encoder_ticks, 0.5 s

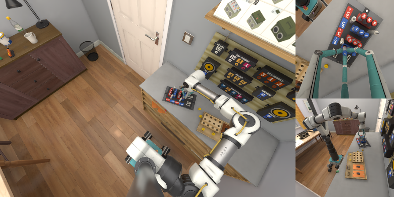R joints 105 9 -113 89 103 -70 58, 601 58 101, 2 -1 -100, 96 29 2, 12, tips 0 -12 198, 11 6 199, -10 6 199. Torso joints 363. Base. Camera 51 34 1045, 31 26 -92, 63 -77 0
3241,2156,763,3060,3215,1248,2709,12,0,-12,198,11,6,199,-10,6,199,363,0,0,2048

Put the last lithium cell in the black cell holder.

3221,2157,748,3069,3182,1274,2726,0,0,-2,195,-7,-2,192,7,-2,192,363,0,0,2048
